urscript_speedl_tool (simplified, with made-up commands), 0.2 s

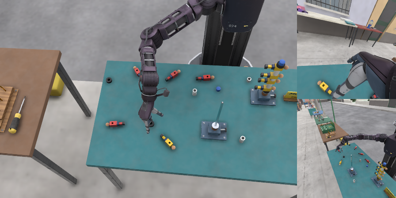R -73 1207 496, 34 90 -27, -62 0 -78, 60, tips 13 -10 103, 13 87 104, 5 36 62, -8 33 56, -18 33 50. Base. Camera 1394, -7 89 45, 100 8 0

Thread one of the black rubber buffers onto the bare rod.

speedl(in_tool([-0.144, -0.033, 0.046, 0.18, 0.04, -0.39]), a=5)
rq_move(126)
set_thumb([0.001, 0.052, 0.004])
set_index([-0.001, -0.050, 0.002])
set_middle([0.000, 0.000, 0.000])
set_ring([0.000, 0.000, 0.000])
set_little([0.000, 0.000, 0.000])
set_base([0.000, 0.000, 0.00])
